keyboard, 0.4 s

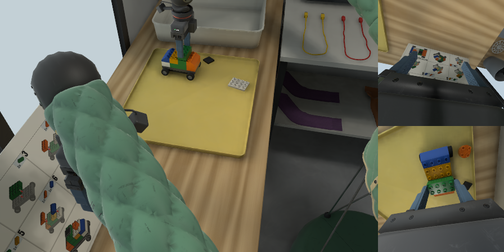R -37 676 1020, 0 100 0, 32 0 95, 62. L -169 492 349, 0 100 0, -20 0 -98, 110. Camera 780, -2 73 69, 100 3 0

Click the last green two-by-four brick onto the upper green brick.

R> f6 x12
